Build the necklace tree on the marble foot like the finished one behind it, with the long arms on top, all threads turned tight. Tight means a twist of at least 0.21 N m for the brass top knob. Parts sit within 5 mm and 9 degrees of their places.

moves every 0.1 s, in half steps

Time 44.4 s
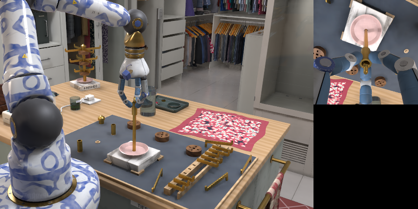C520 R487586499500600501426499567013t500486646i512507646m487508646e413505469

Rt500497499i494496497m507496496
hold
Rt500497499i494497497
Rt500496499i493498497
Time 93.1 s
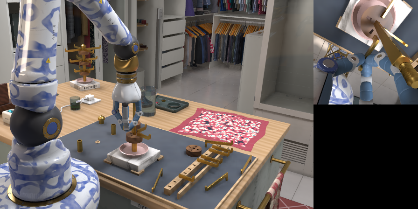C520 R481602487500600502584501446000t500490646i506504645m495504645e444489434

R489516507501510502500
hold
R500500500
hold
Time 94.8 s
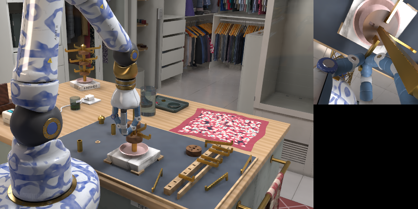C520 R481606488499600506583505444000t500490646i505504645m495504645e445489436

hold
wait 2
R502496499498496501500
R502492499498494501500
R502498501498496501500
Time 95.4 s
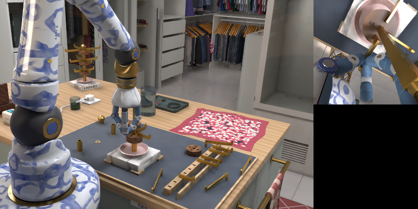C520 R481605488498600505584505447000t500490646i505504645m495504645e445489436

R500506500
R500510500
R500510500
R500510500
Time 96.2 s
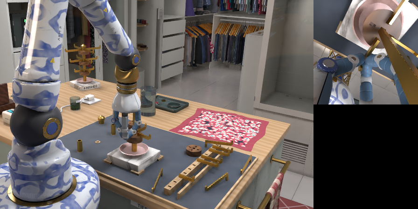C520 R481609488498600505585504447000t500490646i505504645m495504645e447490439

R500504500
R500502500
hold
hold
Rt500516491i481488486m520488485
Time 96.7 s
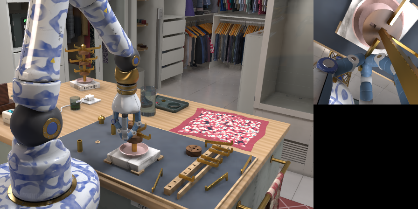C520 R481610488498600505585504447000t500490646i505504645m495504645e447490439

Rt500506497i493496496m507496496
Rt500499500i501500500m499500500
Rt500499500i501500500m499500500
Rt500499499i501500499m499501499
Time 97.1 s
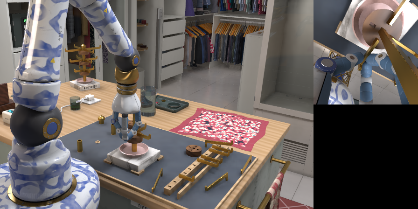C520 R481610488498600505585504447004t500487646i507506646m493505646e447490439

Rt500499499i501501499m499501499
Rt500495500i505503500m494503500
Rt500493500i506503501m493503500
Rt500495501i506502502m493503501
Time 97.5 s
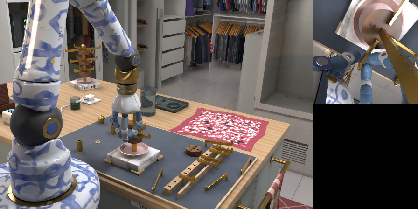C520 R481610488498600505585504447015t500482646i512508645m488508646e447490439

Rt500499500i504501501
Ri503501501
Rt500501500
R500496500
R499476498i501500500
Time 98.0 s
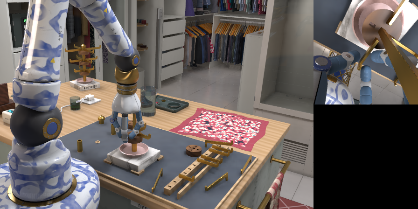C520 R481610488498600505585504447020t500482646i515509647m485509646e447490439

R502458492500498500500
R530460476500492500500
R565472459500484500500
R589490450498476499500
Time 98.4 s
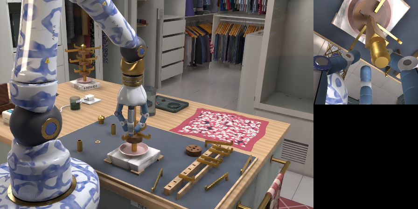C520 R488602483497600505588505452020t500482646i515509647m485509646e445489434

R599506444498474499500
R601522445498474499500
R601534445499472498500
R596544446499472498500
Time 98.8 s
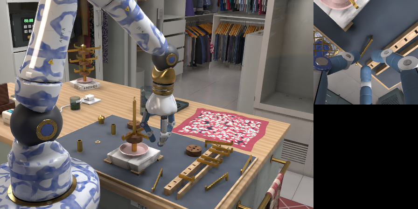C520 R509606471496600504596505472020t500482646i516509647m485509646e456491439

R591552450500474500500
R581554456500476500500
R567550464499480498500
R542542477499486498500
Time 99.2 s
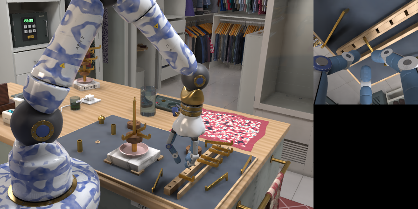C520 R527617461495600503599505489020t500482646i516509647m485509646e473498443

R518534489
R505520497501498498500
hold
hold
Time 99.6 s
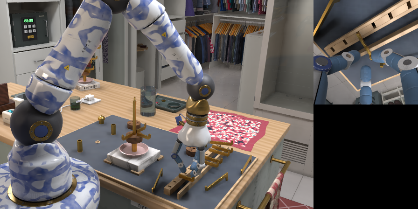C520 R529621459495600503600505493020t500482646i516509647m485509646e477501444

hold
R499514502
R499528502500498500500
R499532502
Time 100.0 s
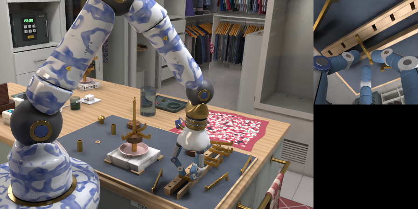C520 R529625460495600503600505493020t500482646i516509647m485509646e479502444

R500528500
R500516500
hold
hold
hold
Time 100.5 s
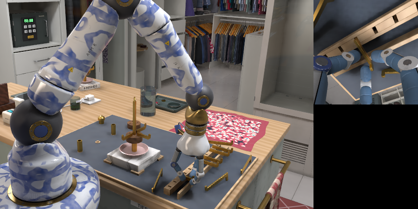C520 R529628460495600503600505493020t500482646i516509647m485509646e481504445

R500500500t500504500i496497500m504498500
hold
Rt500504500i496497500m504497500
Rt500504500i495498500m504497500
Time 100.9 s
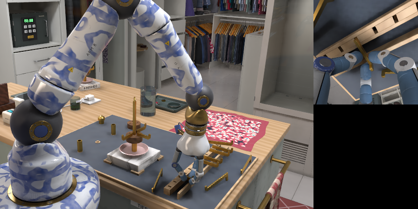C520 R529629460496600503600505493011t500486646i512506647m488507647e481504445

Rt500504500i495498500m502499500
Rt500504500i495498500m500500499
Rt500501500i498499499m503498499
Rt500508495i488492492m514492492
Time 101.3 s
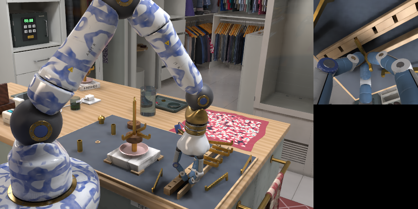C520 R529628460496600503600505493007t500489647i510506647m489506647e481504445

Rt500516490i478486483m524487484
Rt500521486i472483476m527486479
Rt500519488m523491483
Rm524489481
Ri473484478
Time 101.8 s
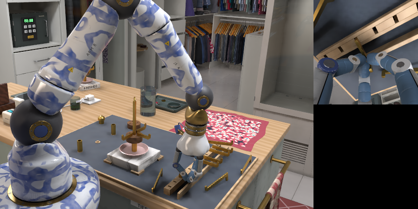C520 R529629460495600503600505493000t500492645i508505646m494501644e481504445

hold
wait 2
R500474500
R499450504501496498500
R491438522501476498500
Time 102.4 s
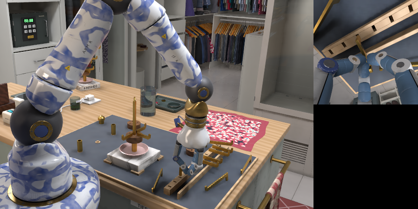C520 R529622461496600503600504497000t500492645i508505646m494500644e478501444

R484436545501454498500i474483478
R477440568499432498500
R473446582498418499500
R472448585500414500500
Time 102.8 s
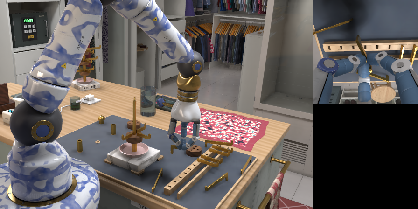C520 R524609476496600501587503549000t500492645i508505646m494500644e470497444

R472450585500414500500
R466454584500414500500
R462458584502414501500
R454466582502412501500
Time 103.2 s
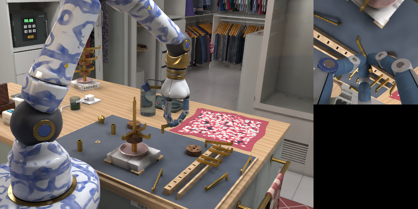C520 R516599495497600499538502593000t500492645i508505646m494500644e466497446

R447474576500414500500
R437484575500414500500
R430494573501414502500
R426498570501414502500
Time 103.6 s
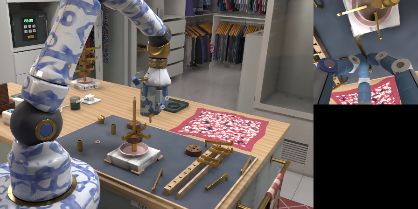C520 R502596511497600497472502596000t500492645i508505646m494500644e465497451

R424500565501412502500
R427502549499412504500
R433504528499414504500
R440510496501414504500
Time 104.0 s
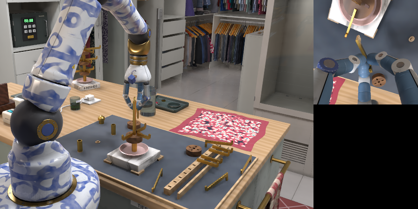C520 R487597520498600495418501558000t500492645i508505646m494500644e464499455

R447514467501414504500
R458516445501422504500
R469518438499432504500
R481522454499454502500
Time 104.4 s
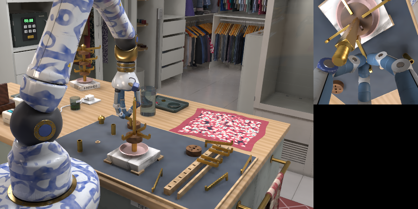C520 R478601508498600494400498506000t500492645i508505646m494500644e460495448

R489526476499476502500
R497518491
hold
hold
hold
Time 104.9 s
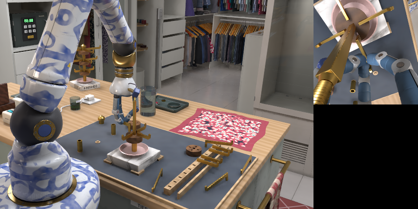C520 R477604506498600493400498500000t500492645i508505646m494500644e460494447

hold
R500504500497496495500
R501508498497492491500
R500508500498494493500
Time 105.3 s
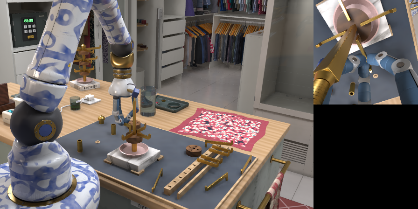C520 R477605506502600492400502496000t500492645i508505646m494500644e459495448

R500510500
R502512499
R500510500
R500510500
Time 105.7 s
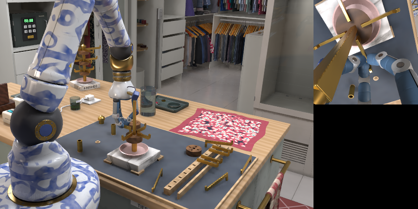C520 R478608506502600492400502496000t500492645i508505646m494500644e460495449

R500510500
R500510500
R500508500
R500506500
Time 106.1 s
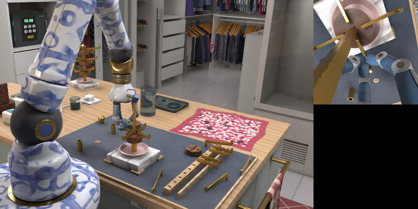C520 R478610506503600491400502496000t500492645i508505646m494500644e461496450

R500504500
R500502500
hold
hold
Rt500512493i483489488m515493490
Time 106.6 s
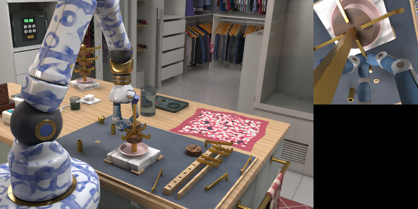C520 R478610506503600492400502496000t500492645i508505646m494500644e461496450

Rt500502499i497498499m503499499
Rt500499500i501500500m499500500
Rt500499500i501500500m499501500
Rt500498499i501500499m499501499
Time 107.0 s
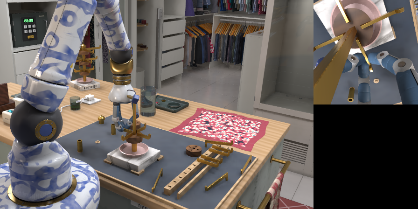C520 R478610506503600492400502496005t500490645i510507647m492501644e461496450

Rt500498499i501501499m498501499
Rt500492500i507504499m493505500
Rt500492501i510505499m490508502
Rt500493502i507503501
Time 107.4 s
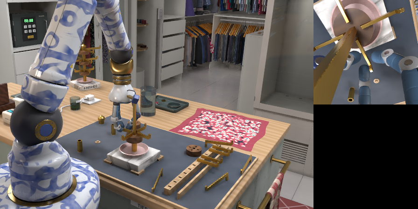C520 R478610506503600492400502496020t500482645i517510646m485507645e461496450

Rt500496501m495505502
hold
hold
R500492500
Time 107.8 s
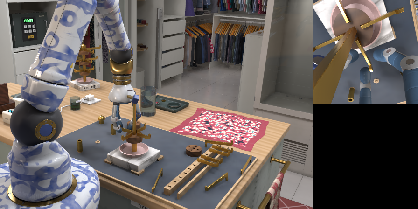C520 R478610506502600491400502496026t500479646i519511647m482510646e461496450

R498472501
R484460504500498500500
R454464507502492501500
R426478511503486503500
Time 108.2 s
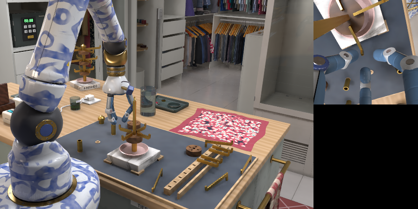C520 R471603508503600493400502492026t500479646i519511647m482510646e457494447

R406500513503482503500
R397524515505480504500
R397542515507480504500
R407550511507480504500
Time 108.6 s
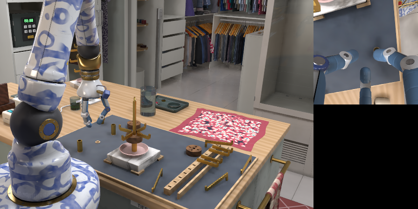C520 R449609511502600497403501477026t500479646i519511647m482510646e452493450

R422550510505482504500
R441548507505488504500
R469540505503494503500
R487526502502496501500
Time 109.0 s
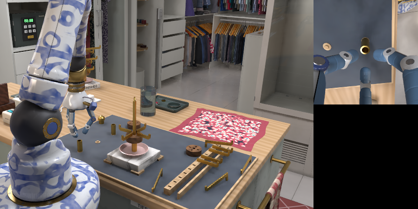C520 R438619512500600500405500469026t500479646i519511647m482510646e453497458

R498512499
hold
hold
hold
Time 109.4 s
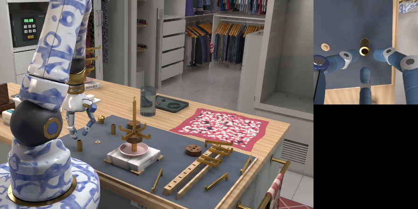C520 R438620512500600500405500469026t500479646i519511647m482510646e453497459

R504508499
R509514497
R507520498
R502522499
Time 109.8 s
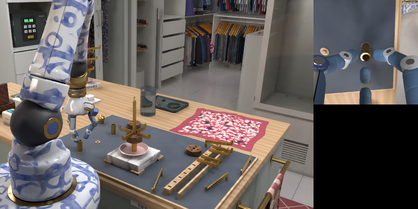C520 R440623512500600500405500469026t500479646i519511647m482510646e454498461

R502520501
R500518500
R500510500
hold
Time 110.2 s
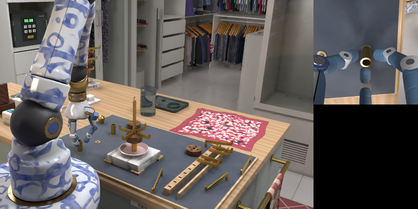C520 R440626512500600500405500469026t500479646i519511647m482510646e454500463

hold
Rt500502501i497498500m502500501
Rt500504501i495497500m504499501
Rt500504500m504498500
Rt500506500i495497500m505497500
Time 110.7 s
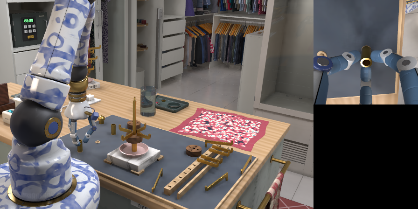C520 R440626512500600500405500469018t500483647i515508647m485509647e454500463

Rt500505500i495497500m505497500
Rt500505500i495497500m505497500
Rt500502499i496498498m504498498
Rt500505497i492496495m508496495
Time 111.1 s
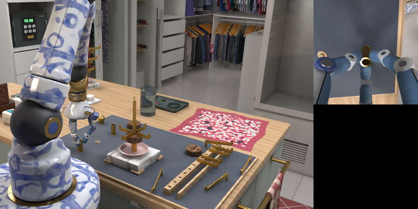C520 R440626512500600500405500469014t500485647i513507648m487508648e454500463

Rt500508495i488493492m511493492
Rt500509495m512493493
Rm511494494
hold
